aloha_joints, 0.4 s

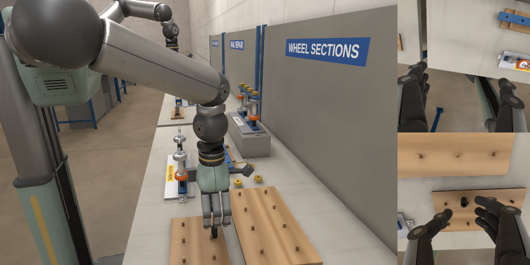R joints 99 70 -122 107 -66 -5 -140, 439 -417 82, 0 -1 -100, -6 -100 1, 41, tips 0 -30 145, 23 28 146, 0 28 146, -23 29 147. L joints 147 57 -140 125 -75 23 -121, 425 330 302, 0 0 -100, 0 -100 0, 126, tips 0 76 145, 23 -74 147, 0 -74 147, -23 -74 147. Torso joints 848. Base. Camera 332 -915 488, 15 93 -35, 98 -17 -5
[2.561, 0.990, -2.444, 2.189, -1.302, 0.393, -2.115, 1.00, 0.000, 0.076, 0.145, 0.023, -0.074, 0.147, 0.000, -0.074, 0.147, -0.023, -0.074, 0.147, 1.722, 1.213, -2.129, 1.873, -1.159, -0.079, -2.451, 0.32, 0.000, -0.030, 0.145, 0.023, 0.028, 0.146, 0.000, 0.028, 0.146, -0.023, 0.029, 0.147, 0.848, 0.000, 0.000, 0.000]

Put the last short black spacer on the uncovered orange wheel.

[2.561, 0.990, -2.444, 2.188, -1.302, 0.394, -2.115, 1.00, 0.000, 0.076, 0.145, 0.023, -0.074, 0.147, 0.000, -0.074, 0.147, -0.023, -0.074, 0.147, 1.657, 1.187, -2.139, 1.833, -1.091, -0.100, -2.467, 0.18, 0.000, -0.020, 0.145, 0.023, 0.018, 0.146, 0.000, 0.018, 0.146, -0.023, 0.018, 0.147, 0.848, 0.000, 0.000, 0.000]
